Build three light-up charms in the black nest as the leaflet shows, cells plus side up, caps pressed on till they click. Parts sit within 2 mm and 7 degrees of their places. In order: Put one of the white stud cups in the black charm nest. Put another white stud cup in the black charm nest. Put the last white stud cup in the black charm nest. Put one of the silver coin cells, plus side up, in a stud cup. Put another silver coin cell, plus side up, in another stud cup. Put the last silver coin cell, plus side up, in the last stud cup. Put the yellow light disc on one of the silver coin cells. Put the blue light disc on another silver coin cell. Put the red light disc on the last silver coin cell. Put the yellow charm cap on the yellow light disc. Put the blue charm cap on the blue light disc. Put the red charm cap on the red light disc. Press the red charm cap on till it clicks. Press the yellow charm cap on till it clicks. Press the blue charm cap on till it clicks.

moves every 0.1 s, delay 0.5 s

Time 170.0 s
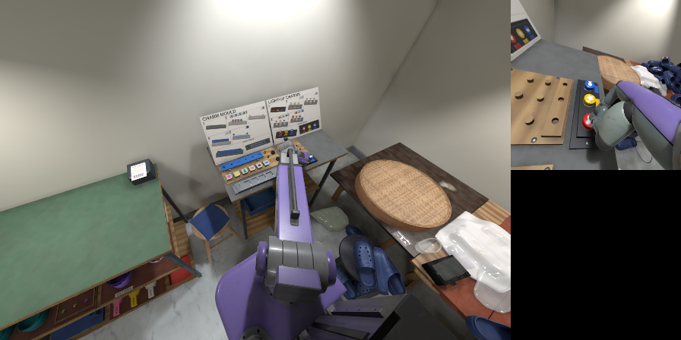C550 R566691426499595531600499507000t521545580i518547618m506536587r491531578l480532571e536640381 E469550

R500500501
R502499502
R508496505
R515495507
R521495510501500501500
R524497511i500499500
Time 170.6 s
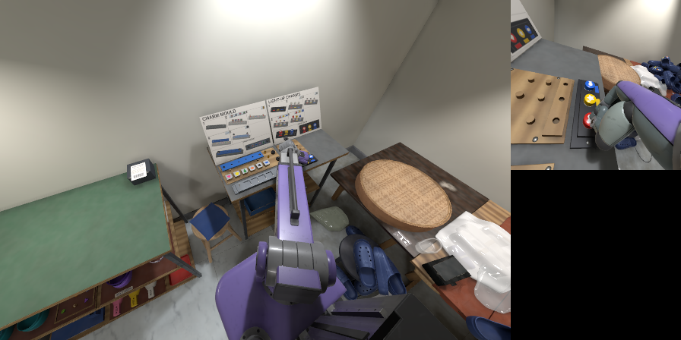C550 R567692428499595531600499507000t521545580i518549619m506536587r491531578l480532571e537640383 E469550

R520499510i500498499
R515500507501500500500
R507501503i500499500
Ri500499500
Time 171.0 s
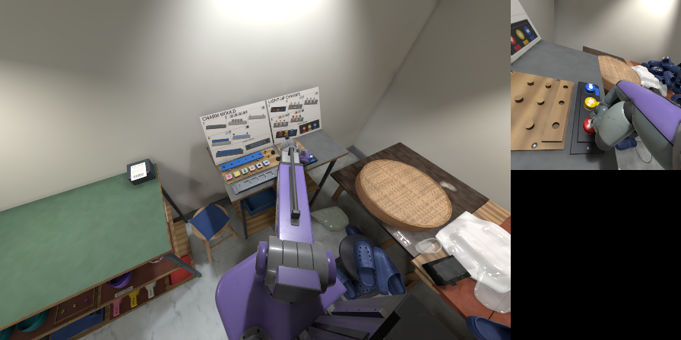C550 R569691430498595531600500507000t521545580i517551620m506536587r491531578l480532571e539639385 E469550

Ri500500501
hold
hold
R500500500
